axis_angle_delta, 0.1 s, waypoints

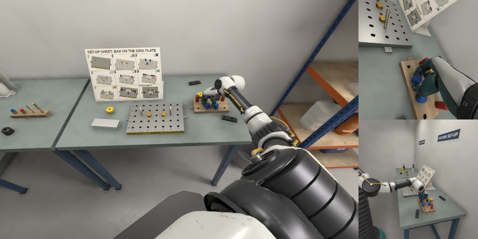R 470 -547 46, 0 0 -100, 98 19 0, 21, tips 15 28 124, 25 64 126, 6 65 125, -10 40 61, -21 39 56. Base. Head -35 50. Camera 55 -51 678, 52 -37 -77, -58 -81 0

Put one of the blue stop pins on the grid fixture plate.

position: 0.5 0.7 1.9; rotation: -0.25 -0.26 0.93 0.8; gripper: 0.7; thumb: 0.2 1.4 -0.3; index: -0.1 -0.8 -0.2; middle: 0.0 -0.6 -0.2; ring: 0.0 0.0 0.0; little: 0.0 0.0 -0.1
base: 0.0 0.0 0.1
head: 0.2 0.0
